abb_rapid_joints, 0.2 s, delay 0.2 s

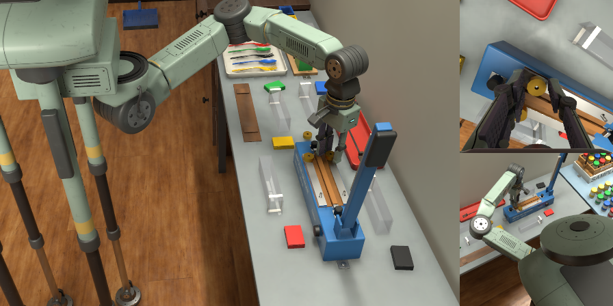R joints -40 106 82 100 73 95 89, 711 -102 101, 0 0 -100, 48 -88 0, 32. Torso joints 586. Base. Camera 354 -1019 921, 9 75 -66, 99 -11 1
MoveAbsJ [-40.4,105.7,81.9,100.4,73.2,94.9,89.3], vmax, fine, tool0;
g_MoveTo 31.9;
Set_torso [585.5];
Set_base [0.0,0.0,0.0];

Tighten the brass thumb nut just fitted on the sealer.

MoveAbsJ [-40.7,109.5,85.1,100.0,69.9,91.3,34.8], vmax, fine, tool0;
Set_base [0.0,0.1,0.0];
